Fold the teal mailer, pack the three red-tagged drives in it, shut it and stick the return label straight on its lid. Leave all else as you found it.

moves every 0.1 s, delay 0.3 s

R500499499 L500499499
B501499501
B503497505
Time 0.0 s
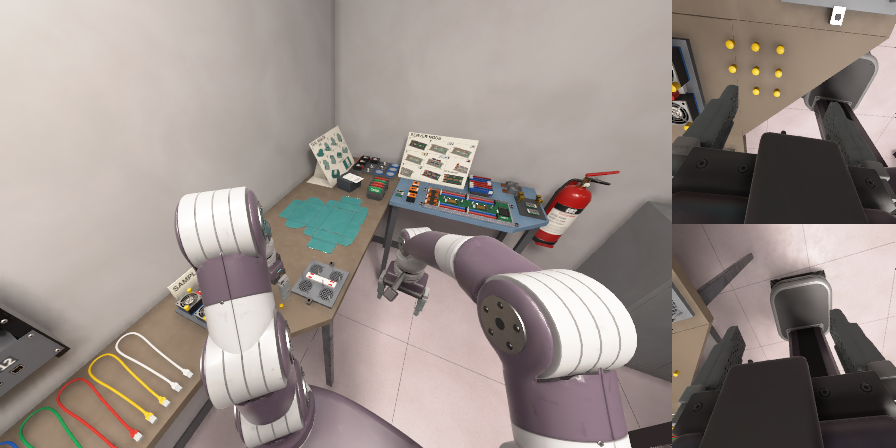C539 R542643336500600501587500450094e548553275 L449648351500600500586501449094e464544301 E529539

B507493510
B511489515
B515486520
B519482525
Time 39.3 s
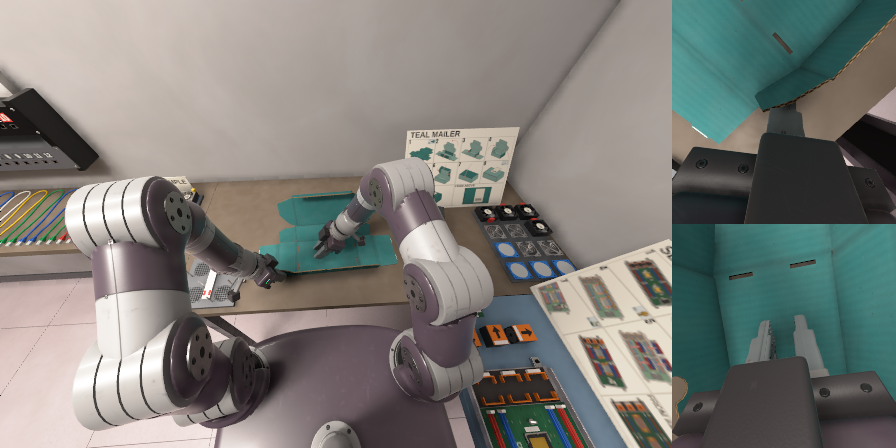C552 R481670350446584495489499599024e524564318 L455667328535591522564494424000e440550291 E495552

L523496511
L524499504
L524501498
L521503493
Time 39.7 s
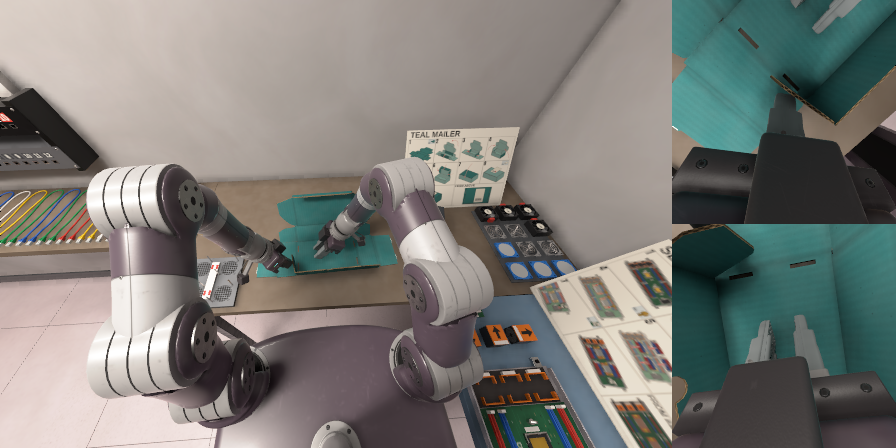C552 R481670350446584495489499599024e524564317 L460664337534591522564494424000e443549295 E495552

L517504490
L512504489
L508502491
L504495496
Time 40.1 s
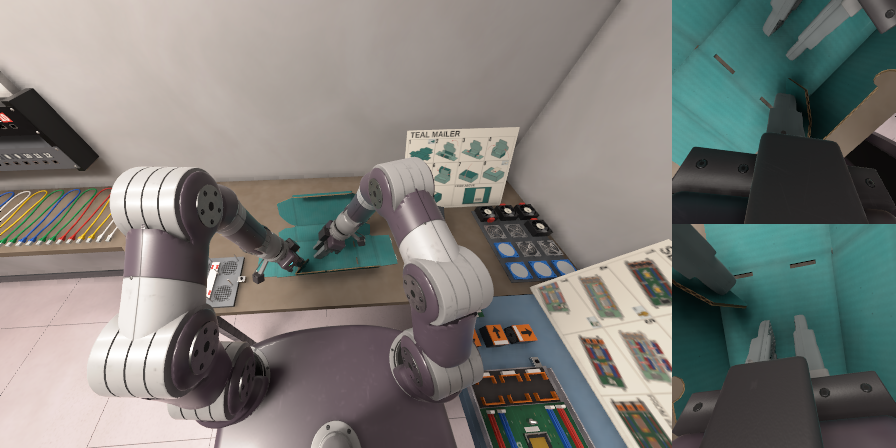C552 R481670350446584495489499599024e524564318 L470665337534591522564494424000e449550294 E495552

L499487502
L492480508
L485476513
L475476516
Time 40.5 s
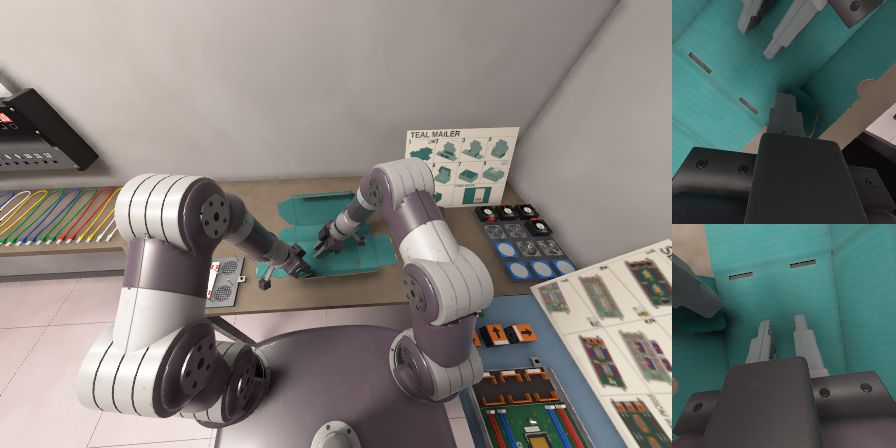C552 R481670350446584495489499599024e524564318 L474664333535591522564494424000e451548291 E495552

L468480518
L469489518503500500500
L472497520506500499500
L471502524509500499500
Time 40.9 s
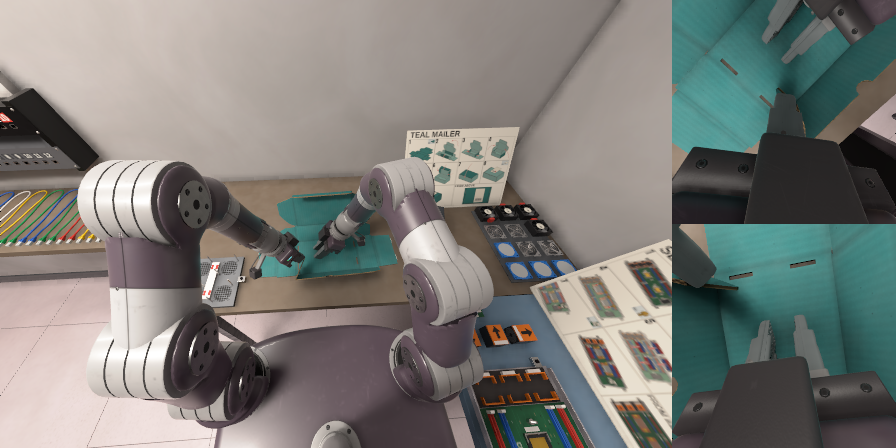C552 R481670350446584495489499599024e524564318 L468655338535591522564494424000e447543290 E495552

L468504530511500499500
Re497506502 L471506537512500499500e481515519
L476507543512500499500
L484508547512500499500
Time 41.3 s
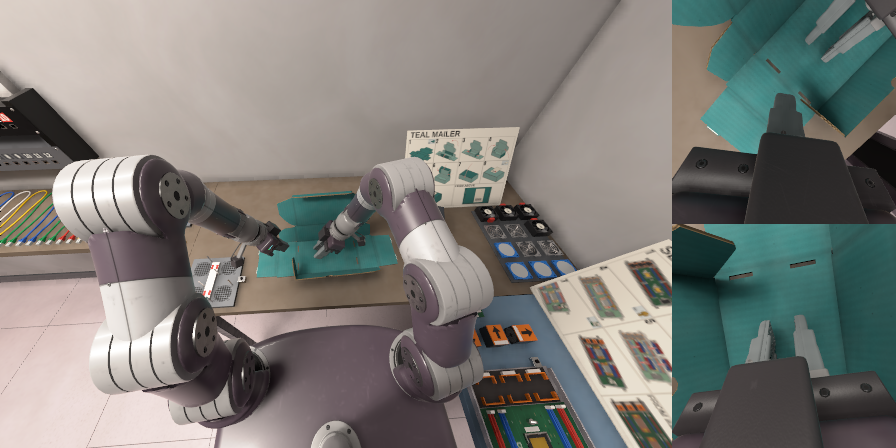C552 R481670350446584495489499599024e524564317 L455653347536589529564499423000e441545292 E495552

L492509548512500499500
L500514542508500499500
L507520533
L512523521
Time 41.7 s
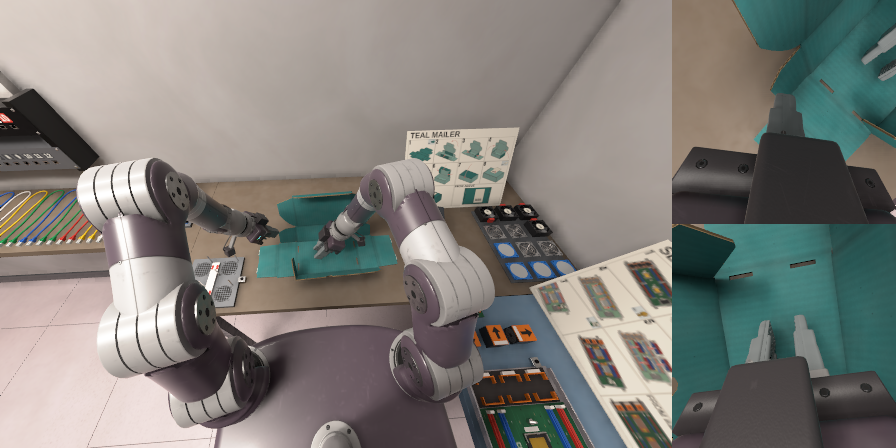C552 R481671350446584495489499599024e524565317 L445656364538582542563510423000e434553301 E495552

L515521509
L511513495
L506504483
L503499475
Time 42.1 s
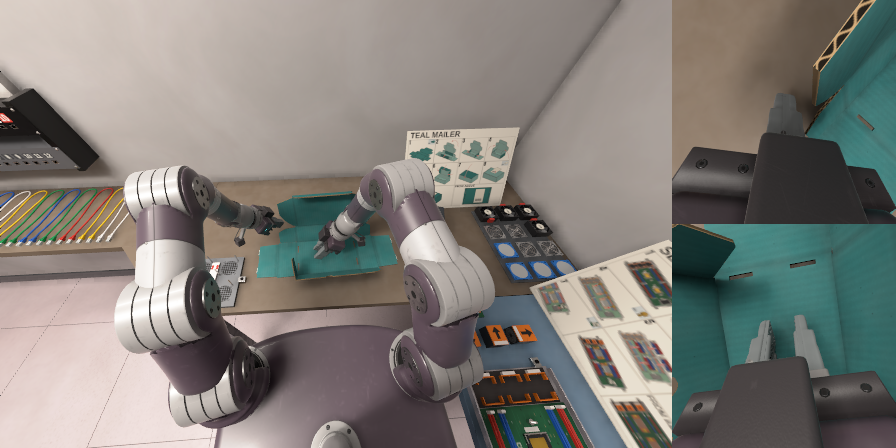C552 R481671349446584495489499599024e524565317 L447664378540579547563514424000e434563310 E495552

L504498472
L507496471
L511493470
L517492474
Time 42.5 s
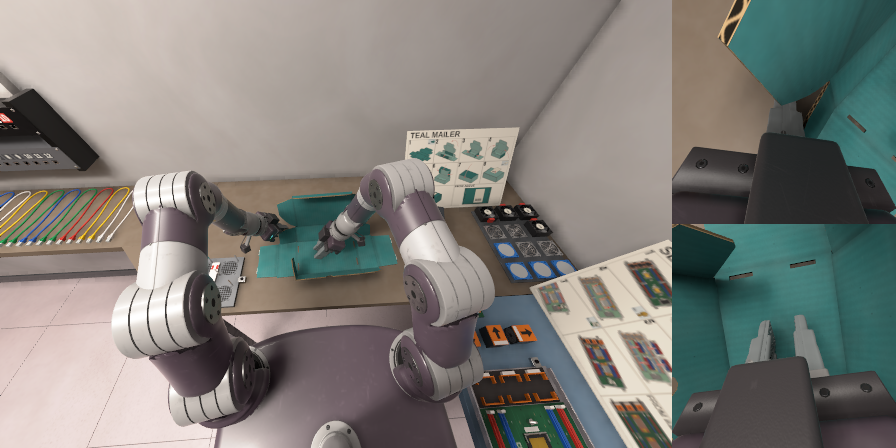C552 R481671350446584495489499599024e524565317 L451667372539578548564515424000e436563308 E495552

L522492480
L525495489
L526497497
L524501504
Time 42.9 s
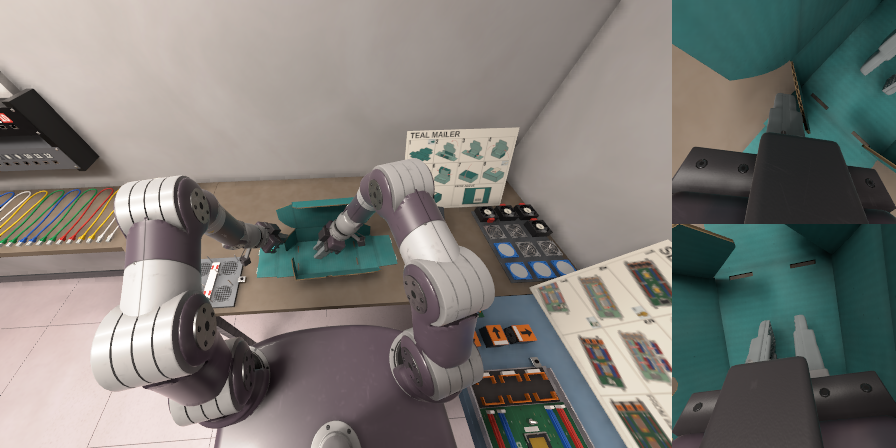C552 R481671350446584495489499599024e524565317 L455664361539578549564515425000e439559300 E495552

L521504509500500500500
L516506513
L512507514
L508507513
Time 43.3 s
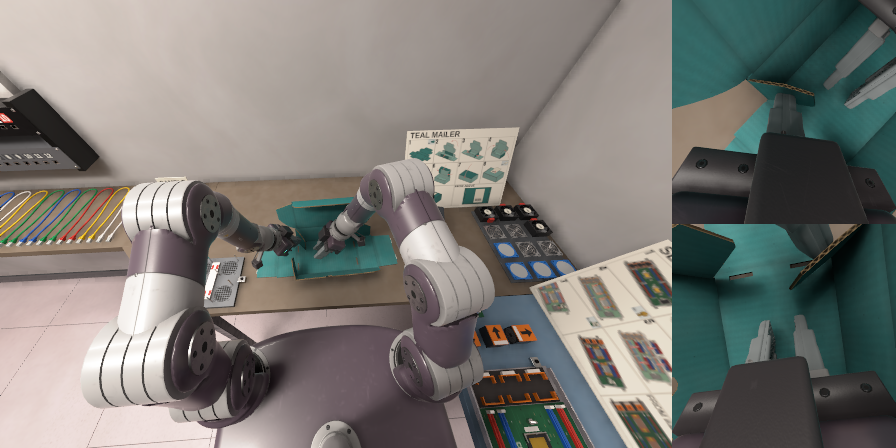C552 R481671350446584495489499599024e524565317 L466663358539578548564515424000e445557297 E495552

L505506512
L502503509
L500500504
L498492495
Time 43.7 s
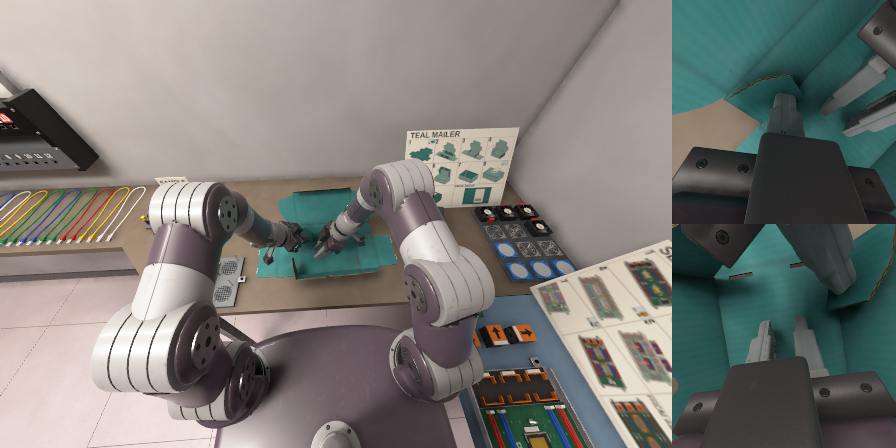C552 R481671350446584495489499599024e524565317 L472666364539579548564515424000e448562302 E495552

L496484486
L493478479
L490475475
L487474473
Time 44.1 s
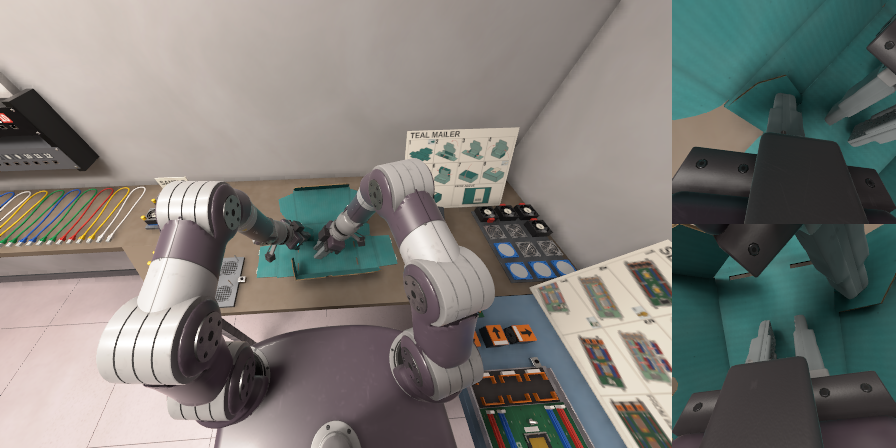C552 R481671350446584495489499599024e524565317 L472666365539579548564515424000e448561302 E495552

L483477474499499500500
L480487482496494500500
L477498492493488501500
L475504498491484501500
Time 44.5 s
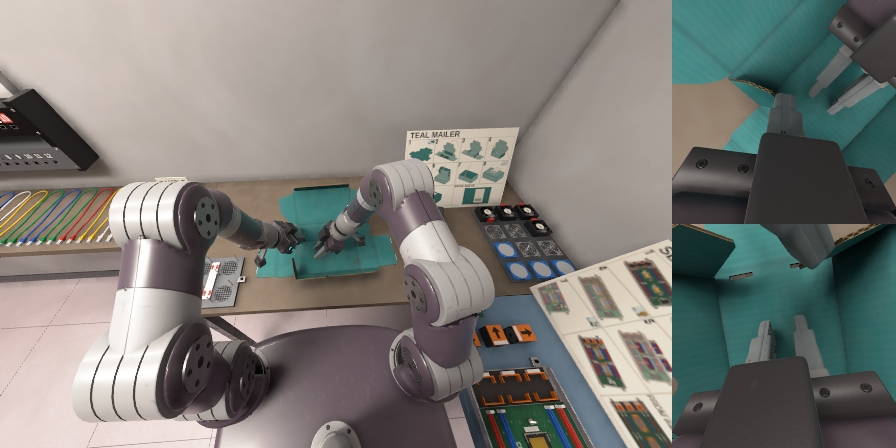C552 R481671350446584495489499599024e524565317 L468656355539578549564516425000e446552291 E495552

L475504498490483501500
L475504498490483501500
L476504498491483501500
L476504497491483501500
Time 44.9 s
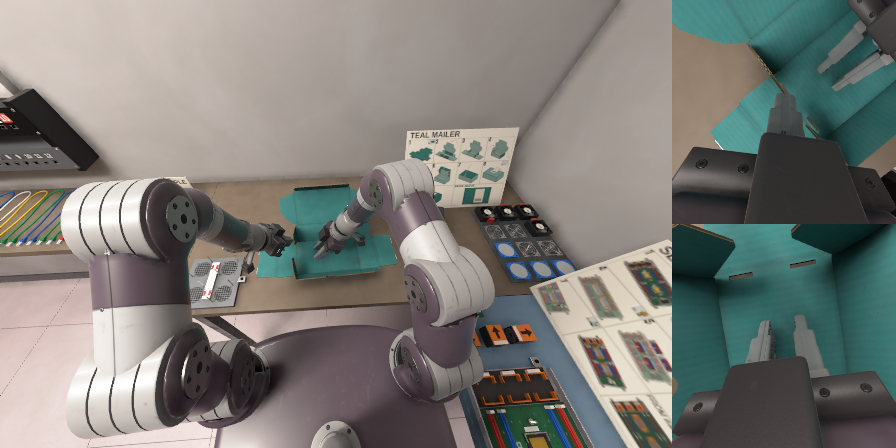C552 R481671350446584495489499599024e524565317 L458653351531582548574510434000e444547286 E495552

L476504497491483501500
L476504497491483502500
L475504497491483502500
L476504497491483501500
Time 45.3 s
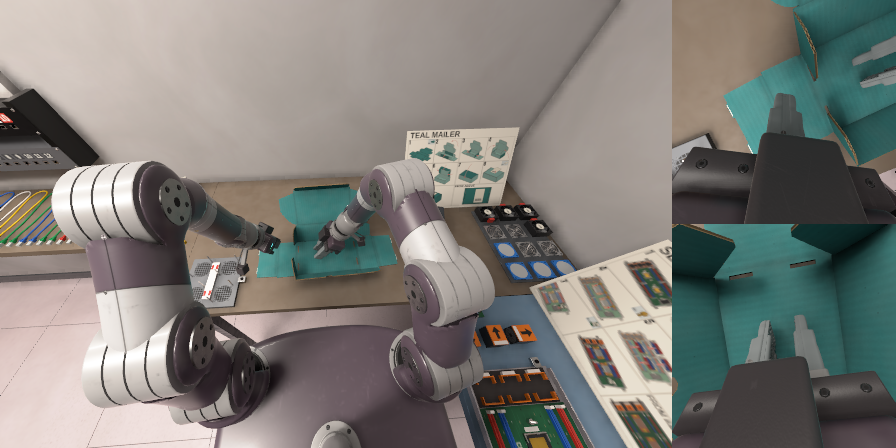C552 R481671350446584495489499599024e524565317 L448655349519589542589503454000e442544290 E495552

L477505498491483501500
L477507498491483501500
L478509497491483501500
L480513496491483501500
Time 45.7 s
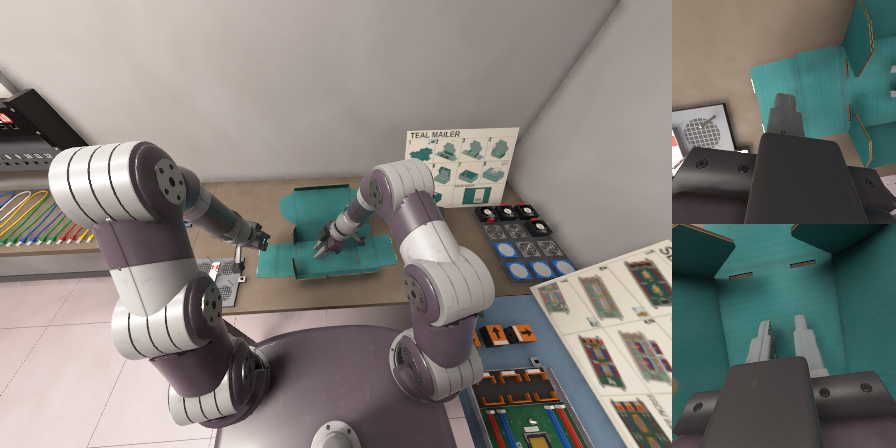C552 R481671350446584495489499599024e524565317 L438657348508594533597500476000e440542295 E495552

L482517497492485502500
L487521498495491501500
L492523498
L496520499
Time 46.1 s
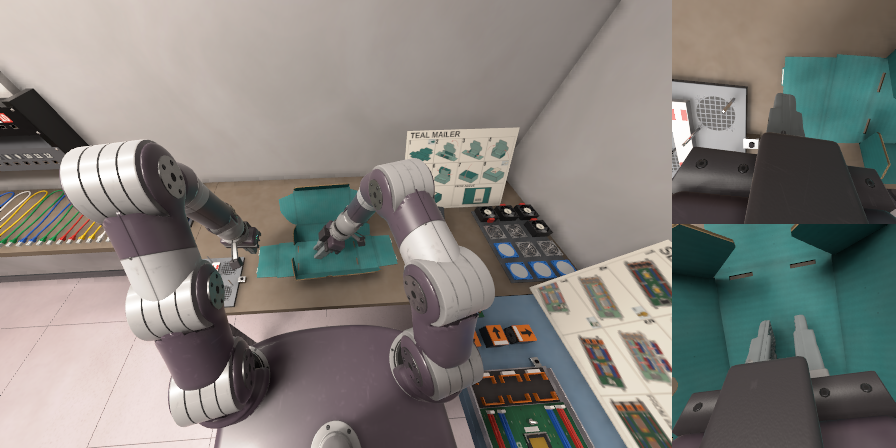C552 R481671350446584495489499599024e524565317 L428661347501598521600499501000e437545300 E495552

L499515499
L500510499
L500507500
L500503500
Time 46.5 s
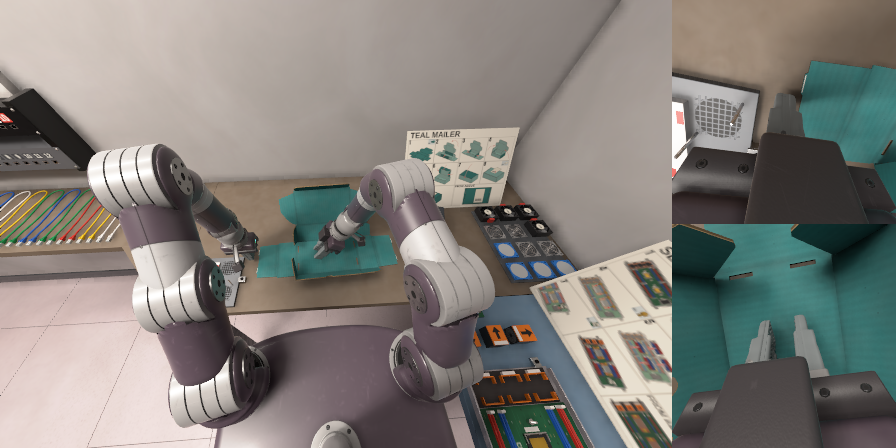C552 R481671350446584495489499599024e524565317 L425670346499599516600500509000e434551307 E495552

L500501500
hold
hold
hold
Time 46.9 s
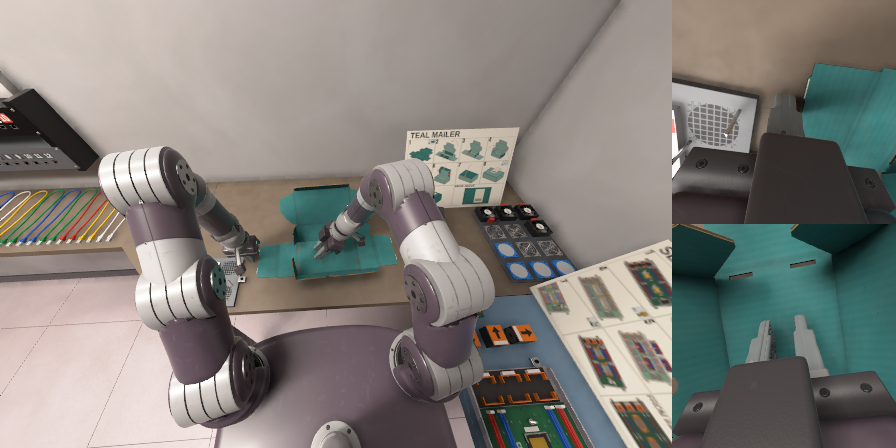C552 R481671350446584495489499599024e524565317 L424673346499599517600500508000e433553309 E495552

L501501500
L507501501
L512500502500499500500
L513500502
L510499502
L506496502
L506491501
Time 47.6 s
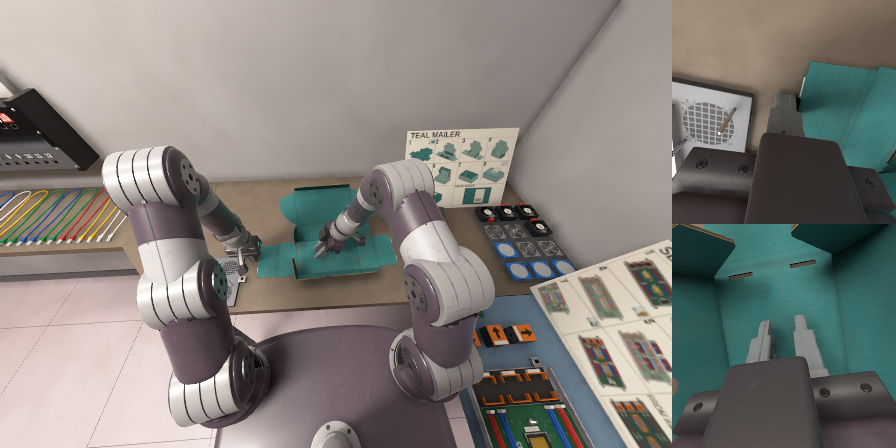C552 R482671350446584495489499599024e525565317 L427673346498599516600500509000e435553309 E495552

L507486502
L509485502
L510485502
L511486502501500497500
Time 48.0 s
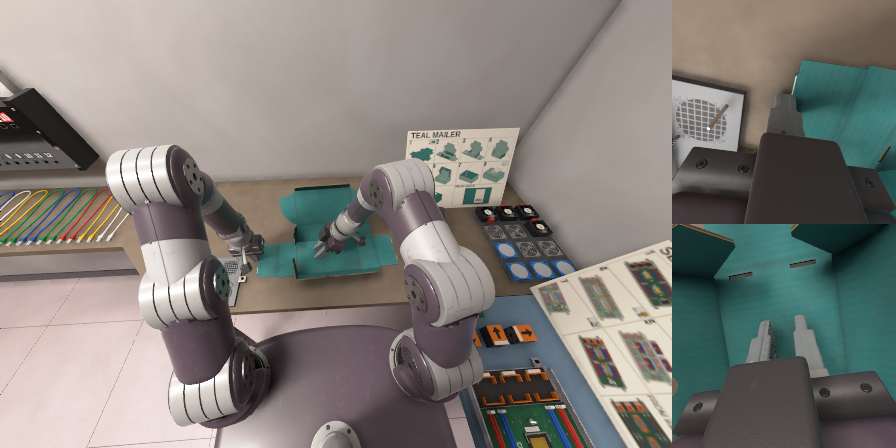C552 R482671350446584495489499599024e525565317 L429672347498599516600501509000e437552308 E495552

L512487502501500495500
L513488502500500494500
L513489502500500495500
L513490502500499496500
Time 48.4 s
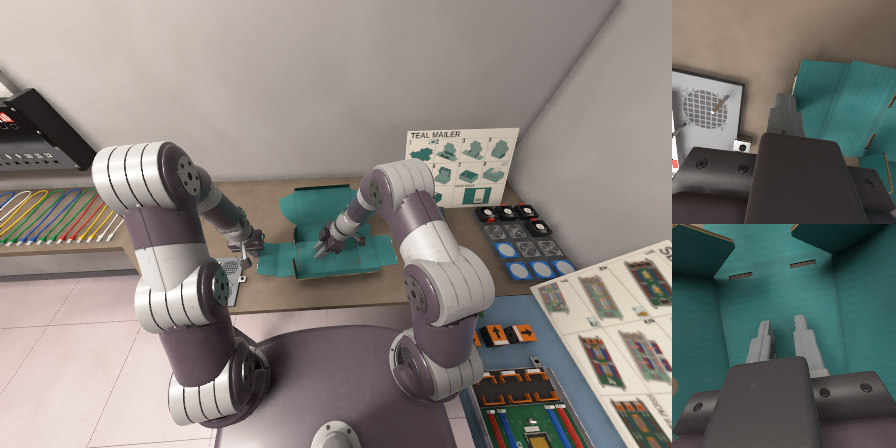C552 R482671350446584495489499599024e525565317 L431665347498599517600500509000e439548304 E495552

L513490502500499496500
R500507497 L512488502
R505498497499503499500 L505479501
R512485497498506498495 L501470500
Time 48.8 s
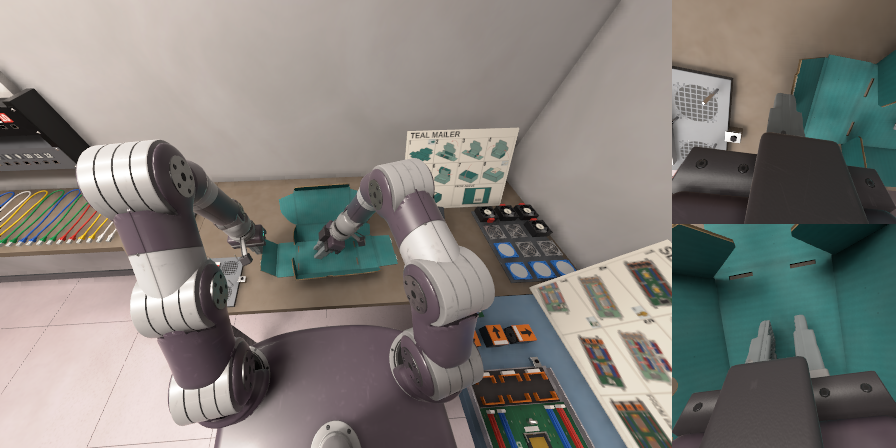C552 R481671350446584495489499599024e524565318 L434660347504598517599495509000e439545301 E495552

R518468499498508498500 L515468497501500501500
R523458498499509498488 L536472494501500502510
R530461493499510498500 L550480495501500502509
R535470486498511497495 L554487498501500501524
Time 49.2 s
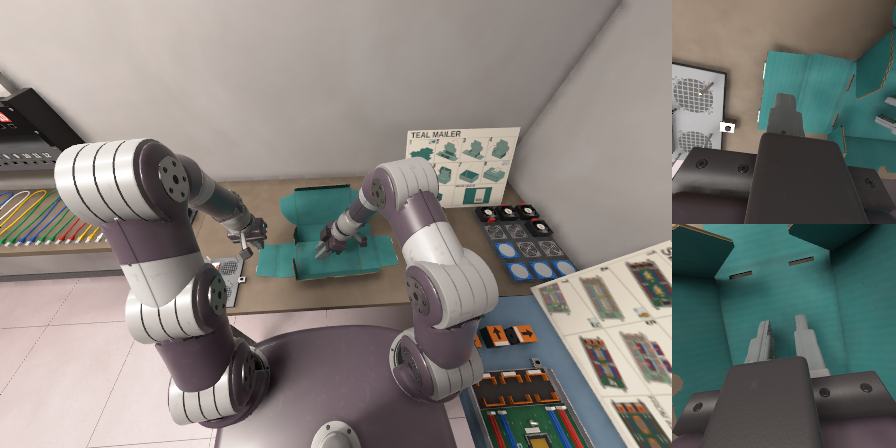C552 R485667348447585496495501600019e528559312 L437650347506598517599493509000e443540290 E495552

R538484479498511497500 L555497502500500501500
R540494473498510497495 L555506504500500501538
R542499469498510497500 L551517505501500501500
R542500468498510497500 L545527505501500501510
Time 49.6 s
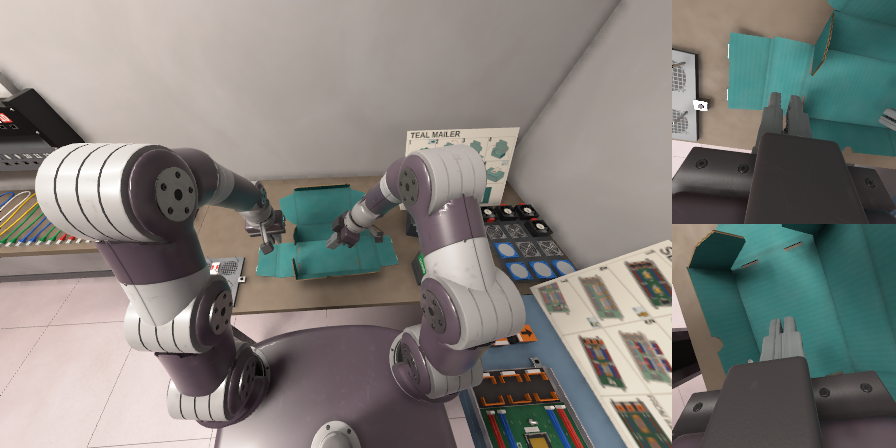C552 R495653346449586502508502600002e533549304 L455643346503598519599495509023e450537286 E495552

R542501468498511497500 L530539502
R541502469498511497500 L515547501501501501500
R540504469498510497500 L504545499
R537508471497510497500e512497486 L500538498
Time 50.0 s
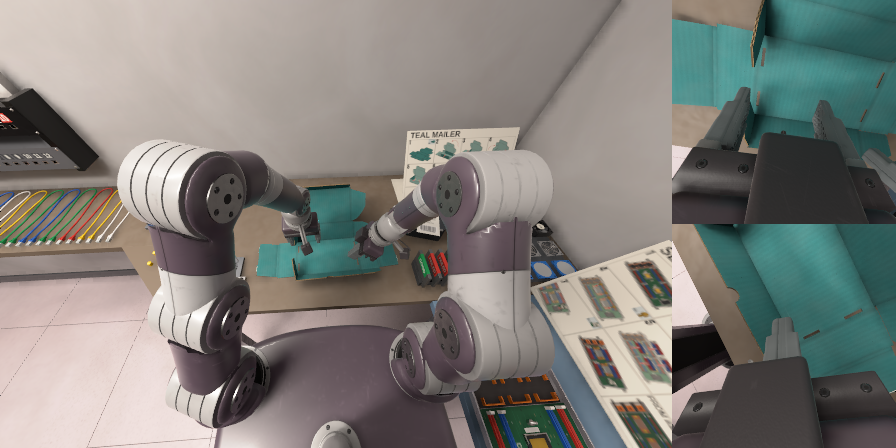C552 R512652334452588508523504597000e541544292 L476649348500598519600498510070e461541292 E495552

R522519482498509497500e509504505 L499527498501500500500
R506531494498509496500e504515519 L499519499e503509507
R496533501498507497500 L500514500e504509508
R493526502499506498500 L499511499
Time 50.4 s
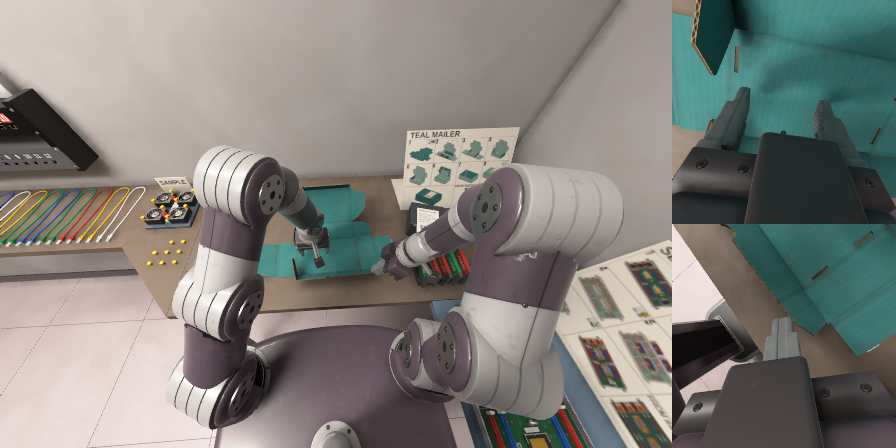C552 R530654321457589514540505591000e547542284 L479668348498598520600500509070e468552305 E495552

R495514501 L499509499500500500500
hold
hold
hold
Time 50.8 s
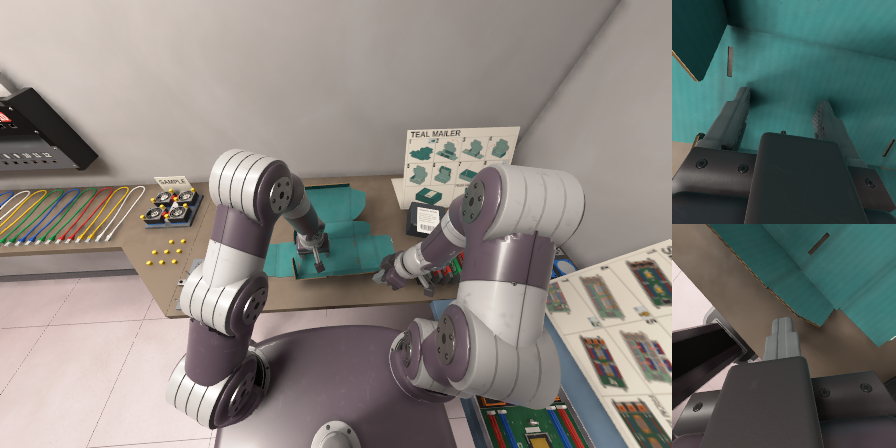C552 R529665322461591515548506587000e547548291 L480672349498598521600500509070e469554307 E495552

hold
hold
R500500501
hold
R499500501
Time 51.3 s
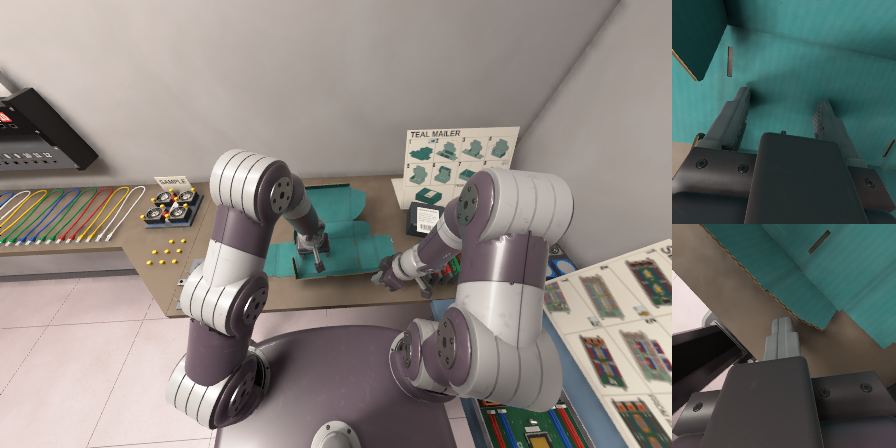C552 R529666322461591516549506587000e547549291 L480671349498598521600500509070e469554307 E495552

R499499501
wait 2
R499500511 L499508499
R498500522 L499506499
R498501524
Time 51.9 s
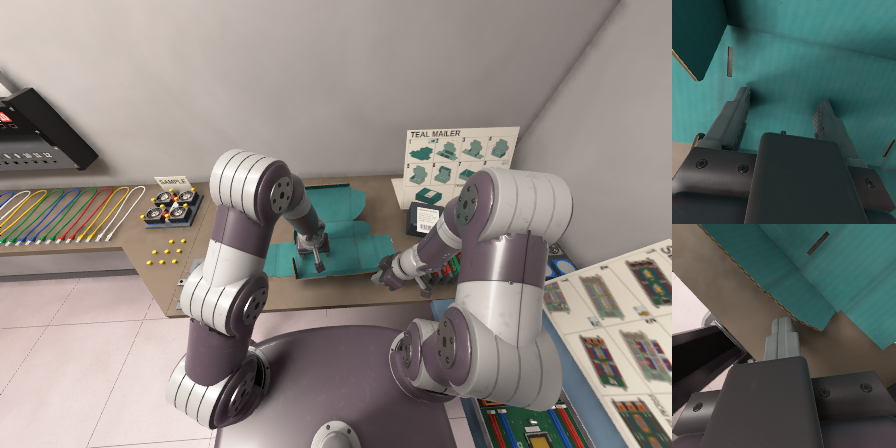C552 R529666322461591516549506587000e547549291 L480671349498598521600500509070e469554307 E495552

R498500521
R497496522
R493493525
R486492525500500499500
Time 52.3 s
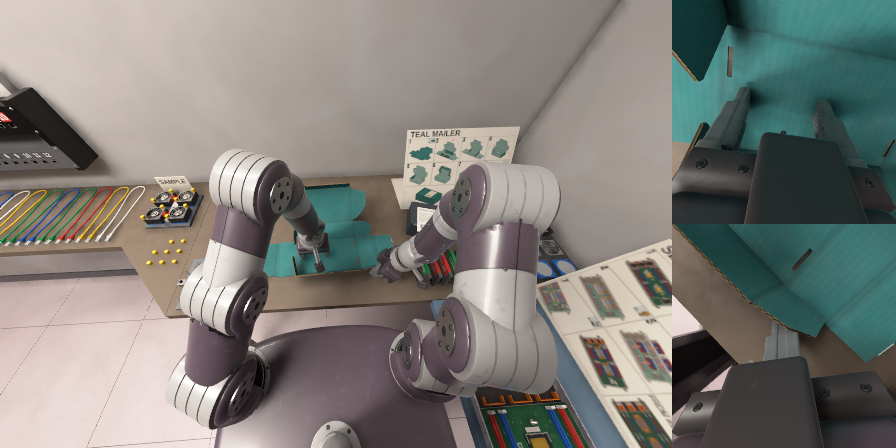C552 R528667329461591516549506587000e547550296 L480671349498598521600500509070e469554307 E495552

R480492520
R476493513
R475495506
R475499498
